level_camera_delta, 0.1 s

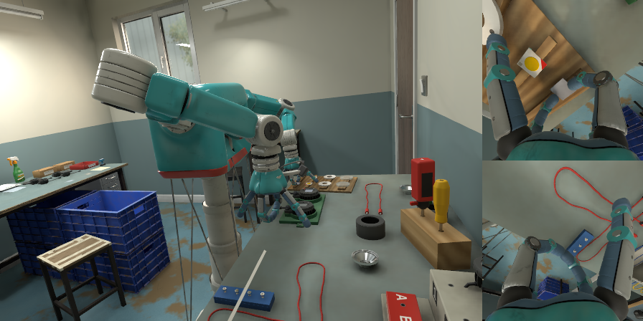R 32 302 646, -2 100 -1, -53 -1 -85, 0, tips 0 -6 110, 86 0 116, 0 5 110, -86 0 116. L 197 437 1283, 8 100 -5, -47 0 -88, 23, tips 0 19 111, 91 0 113, 0 -18 111, -91 0 113. Base. Camera 453, -3 23 97, 99 13 0

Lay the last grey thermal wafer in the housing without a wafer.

R500500500500500500501t500502500i500500500m500498499r501500500 L500500500500500500485t500497499i496500503m500505498r504500503 B500500500
